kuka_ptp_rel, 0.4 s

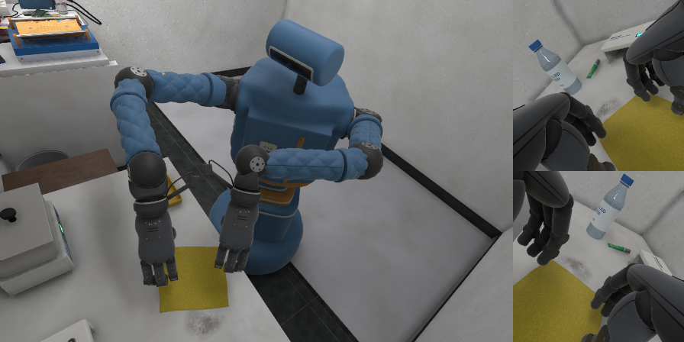R joints -48 141 65 80 104 -48 19, 723 -213 902, -1 9 -100, 93 36 3, 33, tips 17 22 124, 26 71 125, 6 72 125, -15 72 121. L joints 121 -7 -91 61 -112 82 -100, 678 -103 924, 3 -7 -100, -99 -15 -2, 32, tips 17 -23 124, 26 -71 125, 6 -71 125, -15 -71 121. Torso joints 160. Camera 987 -76 1504, -71 0 -70, -16 97 17

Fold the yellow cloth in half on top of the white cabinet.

R: PTP_REL {A1 -2.35, A2 -0.70, A3 2.91, A4 -4.29, A5 5.02, A6 -1.52, A7 -10.27}
R: GRIP(32.8)
L: PTP_REL {A1 -1.79, A2 -2.33, A3 -0.90, A4 -4.93, A5 -1.02, A6 -2.40, A7 -0.77}
L: GRIP(32.7)
